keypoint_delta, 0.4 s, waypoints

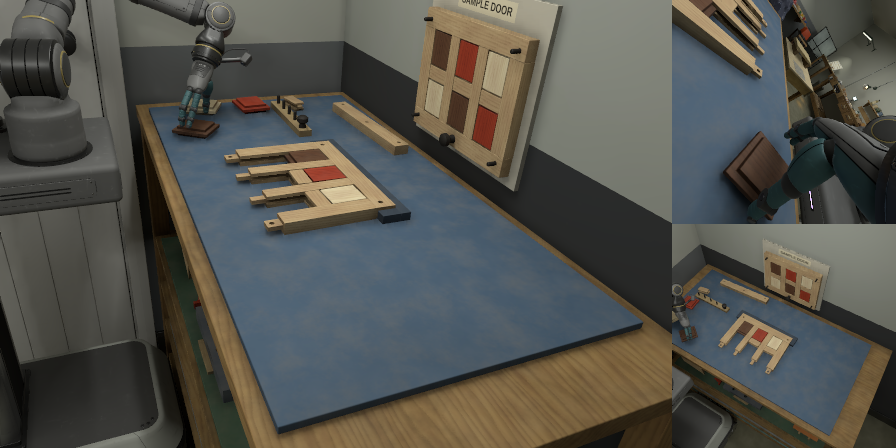R -281 429 1201, -15 99 2, -21 -2 -98, 81, tips 13 -12 103, 18 90 104, 3 90 105. Base. Camera 482, 3 49 87, 100 -6 0

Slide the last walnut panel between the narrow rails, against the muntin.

R498520502t500505502i500495502m500496501 B500500500
